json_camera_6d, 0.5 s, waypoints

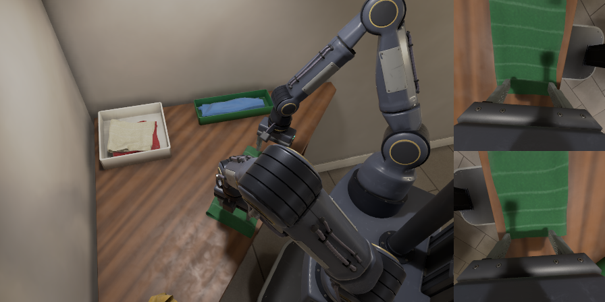R 148 5 1080, -8 67 74, -86 -42 29, 80. L 25 170 943, 2 55 84, 86 41 -29, 80. Base. Camera 889, 4 -62 -78
{"right": {"position": [0.148, 0.005, 1.080], "rotation": [-0.501, 0.618, -0.606, -0.862, -0.417, 0.287], "gripper": 0.080}, "left": {"position": [0.025, 0.170, 0.943], "rotation": [0.503, -0.728, 0.466, 0.864, 0.413, -0.289], "gripper": 0.080}, "base": [0.000, 0.000, 0.000]}

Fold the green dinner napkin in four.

{"right": {"position": [0.140, 0.018, 1.103], "rotation": [-0.499, 0.619, -0.607, -0.863, -0.419, 0.282], "gripper": 0.080}, "left": {"position": [0.018, 0.180, 0.968], "rotation": [0.503, -0.728, 0.466, 0.864, 0.416, -0.285], "gripper": 0.080}, "base": [0.000, 0.000, 0.000]}
